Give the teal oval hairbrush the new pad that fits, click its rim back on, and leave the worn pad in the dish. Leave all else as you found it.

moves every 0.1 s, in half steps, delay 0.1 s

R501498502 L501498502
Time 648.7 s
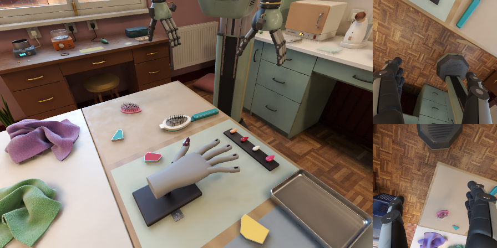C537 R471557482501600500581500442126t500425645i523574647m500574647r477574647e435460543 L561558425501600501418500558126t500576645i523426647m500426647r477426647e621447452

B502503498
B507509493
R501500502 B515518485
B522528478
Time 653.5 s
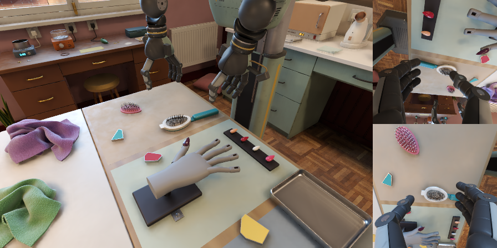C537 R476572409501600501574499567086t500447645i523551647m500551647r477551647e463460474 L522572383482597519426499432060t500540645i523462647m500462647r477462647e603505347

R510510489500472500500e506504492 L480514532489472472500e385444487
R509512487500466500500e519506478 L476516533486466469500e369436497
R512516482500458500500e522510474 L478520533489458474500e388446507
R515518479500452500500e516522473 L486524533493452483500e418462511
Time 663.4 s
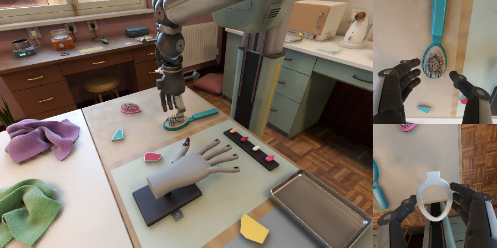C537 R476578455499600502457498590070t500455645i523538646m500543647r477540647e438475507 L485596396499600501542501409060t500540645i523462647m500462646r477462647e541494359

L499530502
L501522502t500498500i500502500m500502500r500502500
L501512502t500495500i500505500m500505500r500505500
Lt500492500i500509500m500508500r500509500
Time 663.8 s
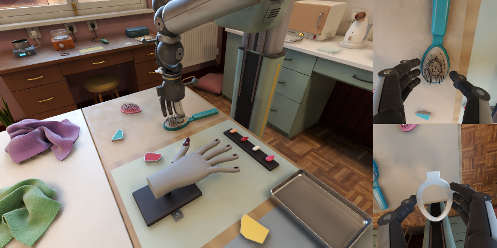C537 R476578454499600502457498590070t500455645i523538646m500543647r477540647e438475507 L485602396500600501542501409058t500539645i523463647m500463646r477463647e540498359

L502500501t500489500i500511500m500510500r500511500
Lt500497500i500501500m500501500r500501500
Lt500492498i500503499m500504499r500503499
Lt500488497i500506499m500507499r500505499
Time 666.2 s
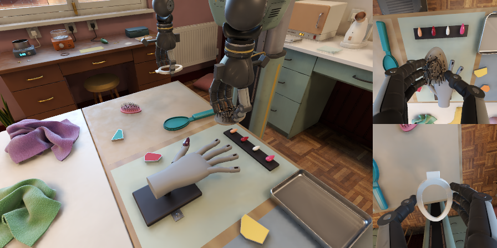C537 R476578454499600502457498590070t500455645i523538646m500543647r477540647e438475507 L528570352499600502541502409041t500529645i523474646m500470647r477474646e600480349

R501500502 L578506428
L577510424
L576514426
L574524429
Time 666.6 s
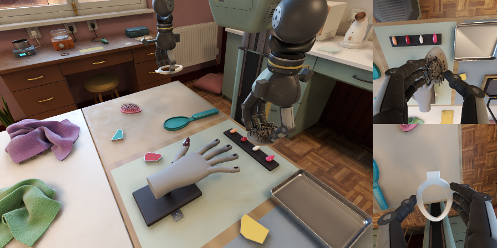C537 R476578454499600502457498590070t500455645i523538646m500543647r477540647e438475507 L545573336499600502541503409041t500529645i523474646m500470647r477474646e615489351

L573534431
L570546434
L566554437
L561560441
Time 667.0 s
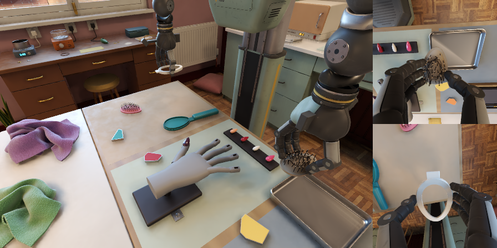C537 R476578454499600502457498590070t500455645i523538646m500543647r477540647e438475507 L561583321499600503541503409041t500529645i523474646m500470647r477474646e623496353

L555564448
L536556466
L521542484
L509520496
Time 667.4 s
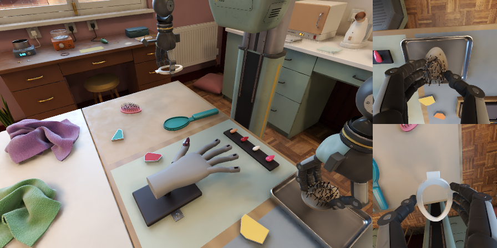C537 R476578454499600502457498590070t500455645i523538646m500543647r477540647e438475507 L569596312499600502541502409041t500529645i523474646m500470647r477474646e623498353

L502504501
L499496502496498501500
hold
hold
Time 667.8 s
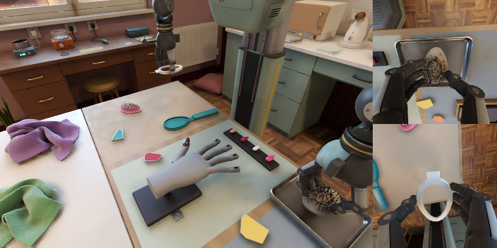C537 R476578454499600502457498590070t500455645i523538646m500543647r477540647e438475507 L569596312499600501542501409041t500529645i523474646m500470647r477474646e624499354

hold
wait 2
L499496504
hold
hold
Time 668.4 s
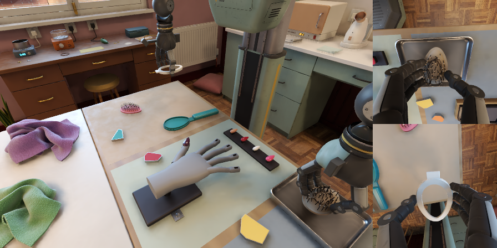C537 R476578454499600502457498590070t500455645i523538646m500543647r477540647e438475507 L569596312499600501542501409041t500529645i523474646m500470647r477474646e624499354

hold
L501512502
L501524502
L501526504
L501520504e488508495
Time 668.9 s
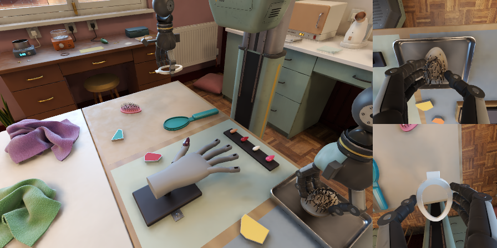C537 R476578454499600502457498590070t500455645i523538646m500543647r477540647e438475507 L569600312499600501542501409041t500529645i523474646m500470647r477474646e623499353

L501514504e491510496
L501510502e493506496
L501504502e495502495
hold
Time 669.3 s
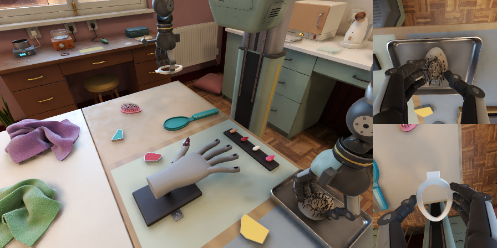C537 R476578454499600502457498590070t500455645i523538646m500543647r477540647e438475507 L569603312499600501542501409041t500529645i523474646m500471646r477474646e622500353

hold
Lt500490497i500505498m500508498r500504499
L501498502t500497500i500502500m500503500r500501500
Lt500501500i500499500m500499500r500499500
hold
Li500499500m500499500r500499500
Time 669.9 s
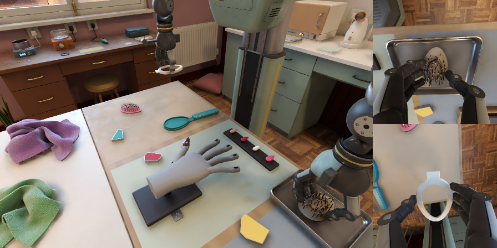C537 R476578454499600502457498590070t500455645i523538646m500543647r477540647e438475507 L569603312499600501542501409044t500531645i523473646m500469647r477473646e622500353

L501494504t500501500i500499500m500499500r500499500
L501476504t500503500i500497500m500497500r500497500
L497454505500502500500t500507500i500492500m500494500r500492500
L484432517500504500500t500508500i500491500m500493500r500491500
L469418531500506500500m500495500
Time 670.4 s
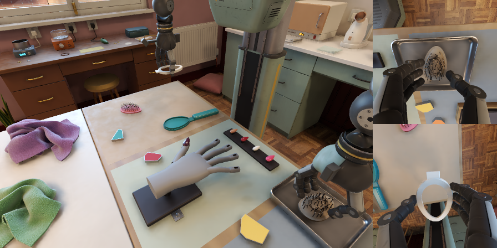C537 R476578454499600502457498590070t500455645i523538646m500543647r477540647e438475507 L568594313499600501540501408054t500536645i523466646m500464647r477467646e624500354

L455424541500506500500i500496500m500498500r500496500
L446438547502506499500
Re501500498 L438446554502508499500e465468486
L429450560500510500500e459456486
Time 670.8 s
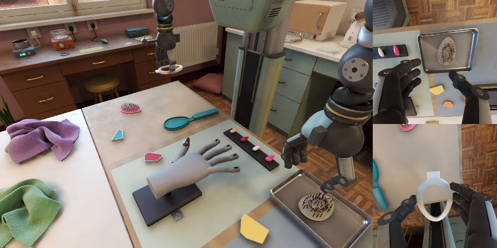C537 R476578454499600502457498590070t500455645i523538646m500543647r477540647e438475507 L558582321499600501536502407059t500539645i523463646m500462647r477463646e621495352

L424456565500512500500e446450485
L420468573502512499500
L416478574502512499500
L416486574502512499500
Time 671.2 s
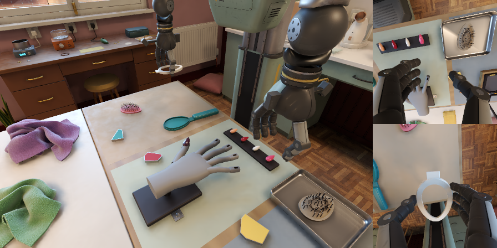C537 R476578454499600502457498590070t500455645i523538646m500543647r477540647e438474507 L538573338500600501527501404059t500539645i523463646m500462647r477463646e608486349

L416492574500512500500
L414496574501512502500e412470494
L415498576501514502500e409470499
L416498574501514502500
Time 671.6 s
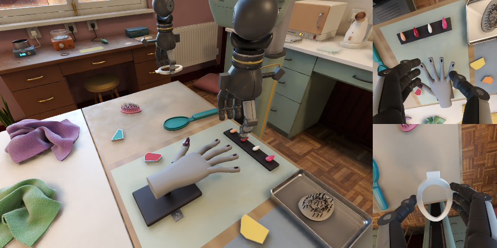C537 R476578454499600502457498590070t500455645i523538646m500543647r477540647e438474507 L519572353500600501517501402059t500539645i523463646m500462647r477463646e589479348

L416498574502514501500
L416498574502514499500
L416502574500512500500e396488521
L416506574501512502500e397494527
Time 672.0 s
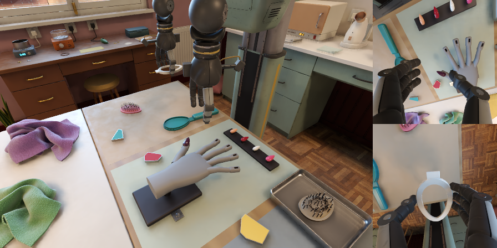C537 R476578454499600502457498590070t500455645i523538646m500543647r477540647e438474507 L503572367501600501508501400059t500539645i523463646m500462647r477463646e567476351

L417512571501514502500e402504530
L415520572501514502500e400510537
L419526571500514500500e400512545
L419526571500514500500
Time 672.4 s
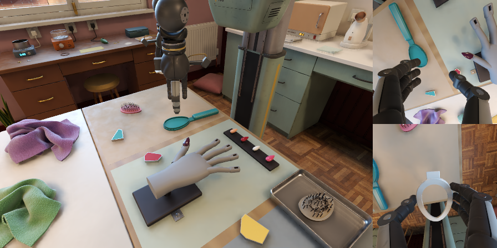C537 R476578454499600502457498590070t500455645i523538646m500543647r477540647e438474507 L484576383501600501498501400059t500539645i523463646m500462647r477463646e545478359

L419524571501512502500
L419524571501512502500
L419526571501512502500
L419526571501510502500
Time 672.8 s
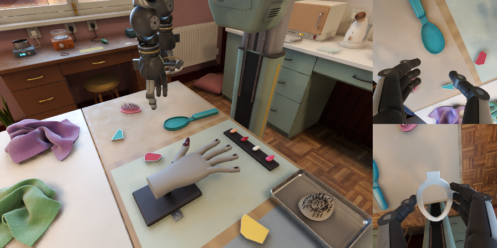C537 R476578454499600502457498590070t500455645i523538646m500543647r477540647e438474507 L463583400501600502487502401059t500539645i523463646m500462647r477463646e526483373

L419526569500510500500e421522587
L419524569498510501500
L420526566499510502500
L426532565501510502500
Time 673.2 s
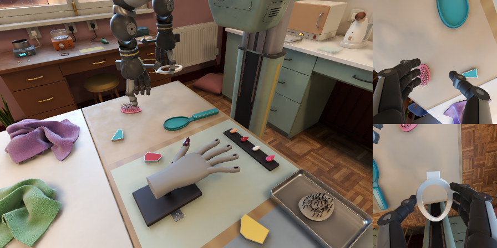C537 R476578455499600502457498590070t500455645i523538646m500543647r477540647e438474507 L447588414501600501481501402059t500539645i523463646m500462647r477463646e510489393

L441536553
L466538530499504502500
L487530512
L498512501
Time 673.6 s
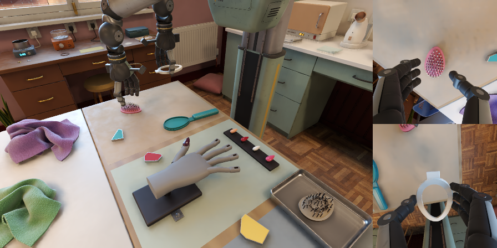C537 R476578455499600502457498590070t500455645i523538646m500543647r477540647e438474507 L436597423501600501476501403059t500539645i523463646m500462647r477463646e504497408

hold
L504498499
hold
hold
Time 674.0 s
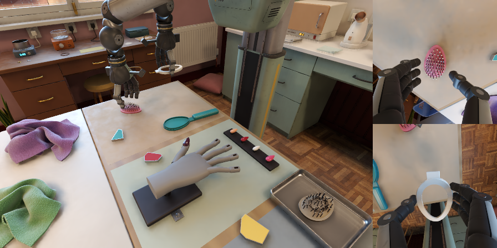C537 R476578455499600502457498590070t500455645i523538646m500543647r477540647e438474507 L435598423500600501476501403059t500539645i523463646m500462647r477463646e504497408

L504498499
L507498496
hold
hold
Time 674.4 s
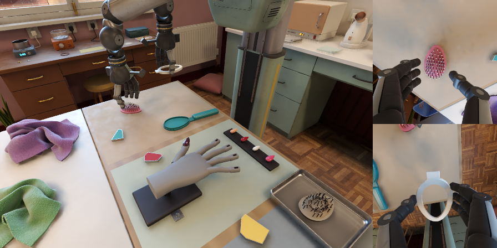C537 R476578455499600502457498590070t500455645i523538646m500543647r477540647e438474507 L436598423500600501476501403059t500539645i523463646m500462647r477463646e504497407

hold
L502514501500502500500
L502528501
L502526501
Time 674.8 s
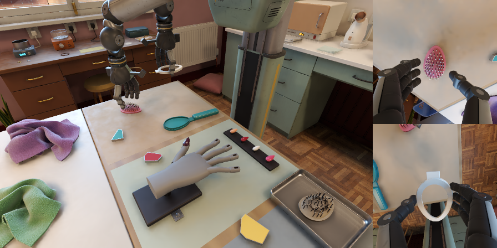C537 R476578455499600502457498590070t500455645i523538646m500543647r477540647e438474507 L436601423501600501475501403059t500539645i523463646m500462647r477463646e503499408

L504518499t500498500i500502500m500502500r500501500
L504510499t500495500i500505500m500505500r500505500
L504504501t500491500i500508500m500509500r500508500
Lt500489500i500510500m500511500r500510500
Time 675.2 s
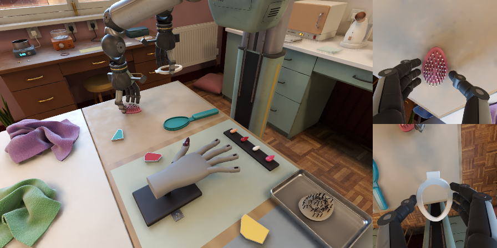C537 R476578455499600502457498590070t500455645i523538646m500543647r477540647e438474507 L435604423501600501475501403054t500537645i523466646m500465647r477466646e503501409

Lt500497500i500501500m500501500r500501500
Lt500493498i500504499m500503499r500503499
L504500499t500488497i500505499m500506498r500505499
Lt500486496i500507499m500509498r500507499
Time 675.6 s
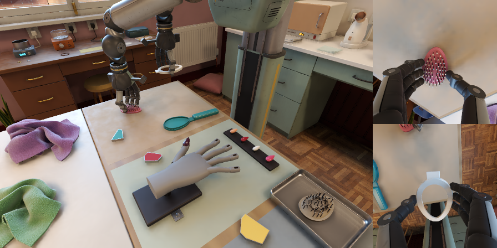C537 R476578455499600502457498590070t500455645i523538646m500543647r477540647e438474507 L435604423500600501475501403043t500530644i523472646m500469647r477471646e503501409

L504498499m500510498
Lt500486497i500507499m500512498r500506499
hold
L504494499
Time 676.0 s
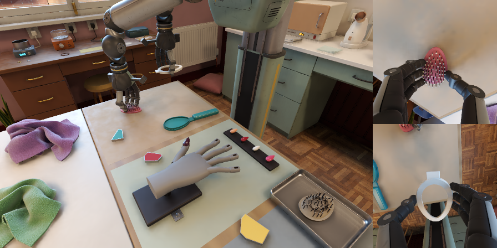C537 R476578455499600502457498590070t500455645i523538646m500543647r477540647e438474507 L436604423501600501475501403041t500528644i523473646m500470646r477474646e503501409

L506476498500498500500
L511456495500492500500
L536446480500484500500
L564446467500476500500
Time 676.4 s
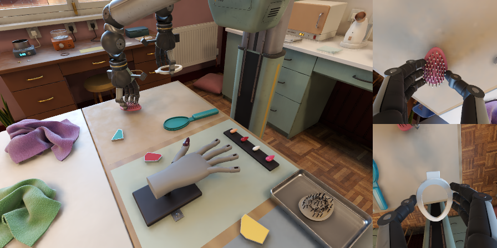C537 R476578455499600502457498590070t500455645i523538646m500543647r477540647e438474507 L437598423500600501479501402041t500528645i523474646m500470647r477474646e506496402

L581462454500470500500
L589484452502466499500
L587496452502464499500
L587498454502464499500
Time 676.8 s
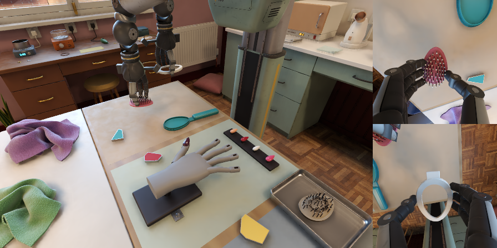C537 R476578454499600502457498590070t500455645i523538646m500543647r477540647e438474507 L454592413500600501503501400041t500528645i523474646m500470647r477474646e518492380

L589498454500466500500
L589498452500466500500e568502435
L587504452500468500500e568500443
L581510456499472498500
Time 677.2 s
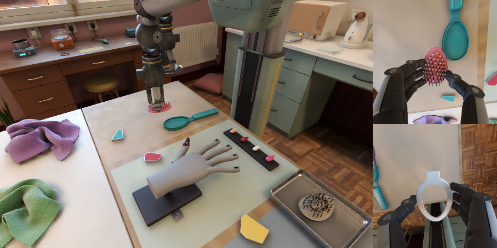C537 R476578454499600502457498590070t500455645i523538646m500543647r477540647e438474507 L476592401499600501532501405041t500528645i523474646m500470647r477474646e534492364

L560518468501480498500
L535522483502488499500
L517516493
hold
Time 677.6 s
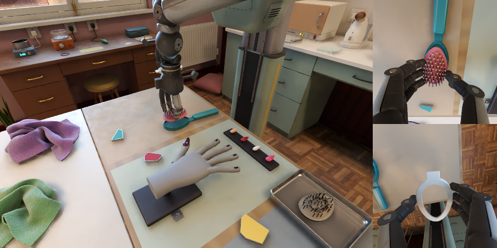C537 R476578454499600502457498590070t500455645i523538646m500543647r477540647e438474507 L485596396499600502542502409041t500528645i523474646m500470647r477474646e542495358

hold
L501498502
hold
hold
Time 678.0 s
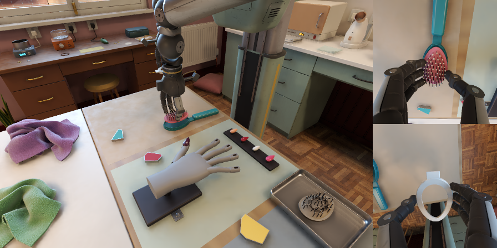C537 R476578454499600502457498590070t500455645i523538646m500543647r477540647e438474507 L485596396499600502541502409041t500528645i523474646m500470647r477474646e542495358

L501498502
L499498502
hold
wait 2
L504514501
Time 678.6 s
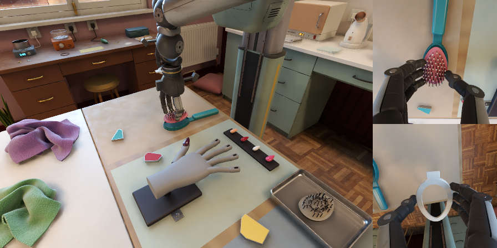C537 R476578454499600502457498590070t500455645i523538646m500543647r477540647e438474507 L484596396499600502541502409041t500528645i523474646m500470647r477474646e542495358

L504528501
L504526499
L502514499
L501510502
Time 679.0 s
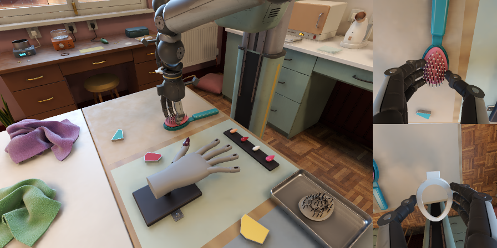C537 R476578454499600502457498590070t500455645i523538646m500543647r477540647e438474507 L485601395499600502541502409041t500528645i523474646m500470647r477474646e541499358

L501508502
L502504501
L502502501
hold
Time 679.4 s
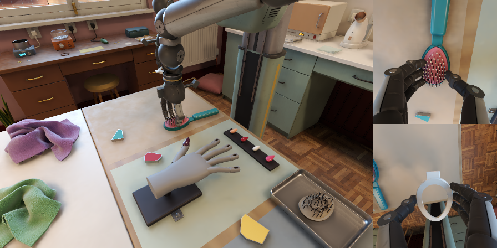C537 R476578454499600502457498590070t500455645i523538646m500543647r477540647e438474507 L485603396499600502541502409042t500529645i523473646m500470647r477474646e541499359

hold
Lt500493498i500504499m500506499r500503499
L502500501t500501500i500501500m500501500r500501500
Li500499500m500499500r500499500
hold
Lt500501500i500499500m500499500r500498500
L502496501i500498500m500499500
L502478501t500505500i500494500m500495500r500495500
R501498498 L502456501t500509500i500491500m500492500r500491500
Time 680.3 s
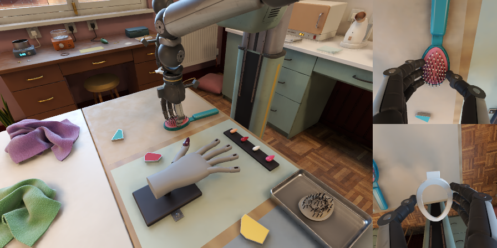C537 R476578454499600502457498590070t500455645i523538646m500543647r477540647e438474507 L485601396499600502541502409047t500531645i523470646m500467647r477471646e542498358

R505498478 L506428498t500511500i500489500m500489500r500488500e510452497
R509498454 L517408495t500512500i500488500m500489500r500487501e520424497
R514498426 L540408485t500512500i500488500m500489500r500488501e543422489
R516498405 L562424475t500513500i500488500m500489500r500488500e562424486
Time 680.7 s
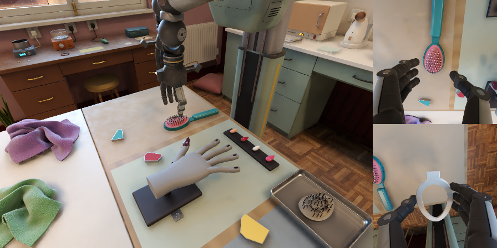C537 R478578442499600502457498590070t500455645i523538646m500543647r477540647e441475498 L491581393499600501541502409075t500546645i523455646m500453647r477455647e548484356

R518498394 L582452466t500512500i500489500m500489500r500489500e577450480
R517498392 L595474461m500494500
R518500394 L601488459m500498500
R516506396 L599494460
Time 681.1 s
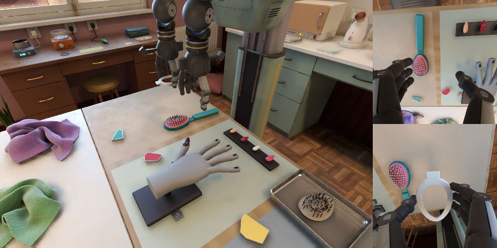C537 R481578421500600503457497590070t500455645i523538646m500543647r477540647e450476479 L509576385499600502541502409092t500555645i523446647m500445647r477446647e569478350

R515518399498498501500 L599496461498500499500
R512530406 L592498463e601514490
R511552423 L573504472e580512498
R508570442497500503500 L553508482
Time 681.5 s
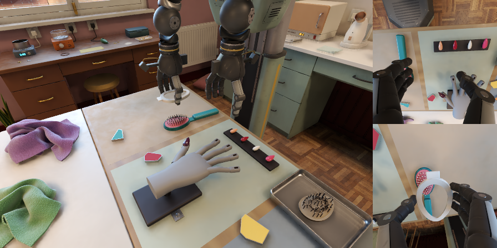C537 R485588398500600503456497590070t500455645i523538646m500543647r477540647e463484463 L530577377499600501541502409092t500555645i523446646m500445647r477446647e592481348

R502566468 L527506491
R499548490
R498526501
hold
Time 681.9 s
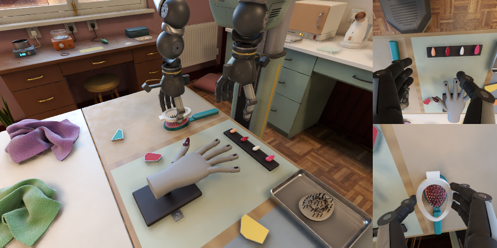C537 R485597395499600502456498590070t500455645i523538646m500543647r477540647e467492458 L532577376499600501541501409092t500555645i523446646m500445647r477446647e596483348

hold
hold
hold
hold
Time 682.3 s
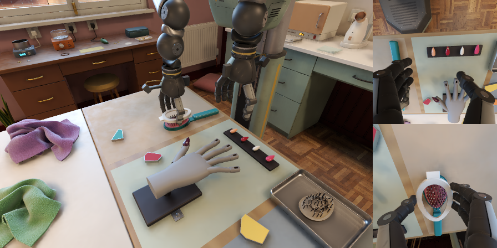C537 R485597395499600502456498590070t500455645i523538646m500543647r477540647e467491459 L532577376499600501541501409092t500555645i523446646m500445647r477446647e596483348

hold
R499496504 L499496504
hold
R501498504
hold
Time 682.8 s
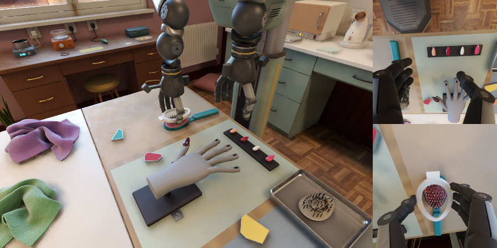C537 R485597395499600502456498590070t500455645i523538646m500543647r477540647e467491459 L532577376499600501541501409092t500555645i523446646m500445647r477446647e595483348

hold
R500518506
R498534509500502500500
R500532506
R501522504
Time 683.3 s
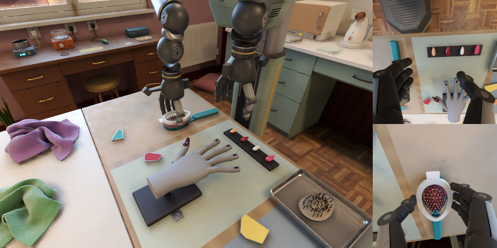C537 R485602396499600502457498590070t500455645i523538646m500543647r477540647e467495458 L532577376499600501541501409092t500555645i523446646m500445647r477446647e595483348

R501514502
R501510502
hold
hold
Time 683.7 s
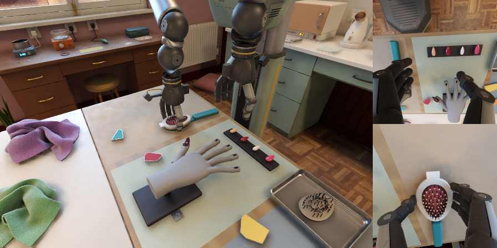C537 R485605396499600502457498590070t500455645i523538646m500543647r477540647e467497458 L532577376499600501541501409092t500555645i523446646m500445647r477446647e595483348

hold
R501498502t500512499i500494499m500491499r500493499
R502498499t500499500i500499500m500500501r500499500
Ri500501500m500501500r500501500
hold
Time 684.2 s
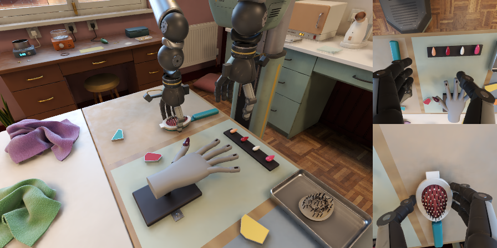C537 R485605395499600502457498590073t500453644i523538646m500544647r477541647e468497458 L532577376499600501541501409092t500555645i523446646m500445647r477446647e595483348

Rt500501500i500501500m500501500r500501500
R501496502t500499500i500501500m500501500r500501500
R503486503500502500500t500496500i500505500m500505500r500505500
R506474507502502499500t500501501i500499501m500499500r500499500
R507474511t500501500i500500501m500494500r500494500
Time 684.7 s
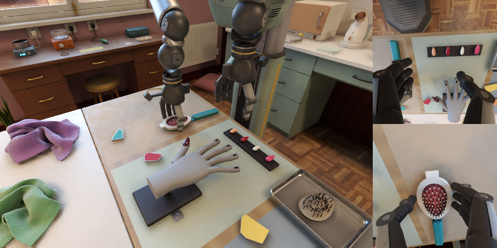C537 R485602396499600503458497591078t500451645i523542647m500547647r477544647e468495458 L531577376499600501541501409092t500555645i523446646m500445647r477446647e595483348

R507480511i500499500m500490500r500489500
R504488507i500501500m500488500r500490500
Rm500495500r500495500
R501500504m500495500r500497500
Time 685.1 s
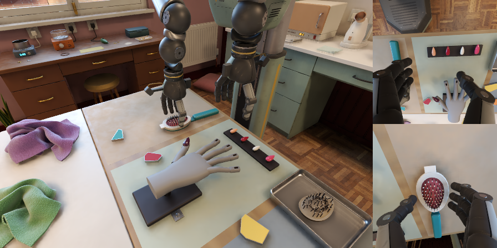C537 R486600397499600503458497591065t500453645i523541647m500536647r477533647e467493459 L532577376499600501541501409092t500555645i523446646m500445647r477446647e595483348

Rt500509500i500495499m500496499r500496499
R501502504t500528496i500486498m500487497r500487497
R501502502t500502500i500498500m500498500r500499500
R501502502t500499501i500499501r500503501
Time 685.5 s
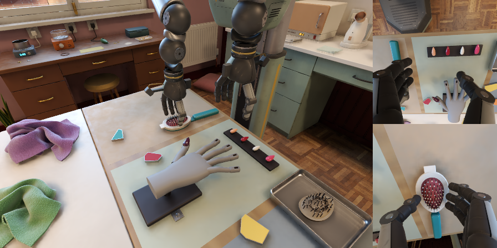C537 R486600397499600503458497591043t500467644i523533646m500528645r477526645e467494458 L532577376499600501541501409092t500555645i523446646m500445647r477446647e595483348

R501502502t500499501i500500501m500501501r500502501
R501506502t500508500i500496500r500501500
R501510504t500517497i500492499m500494499r500495499
R501512504t500501500i500498500m500502500r500502500
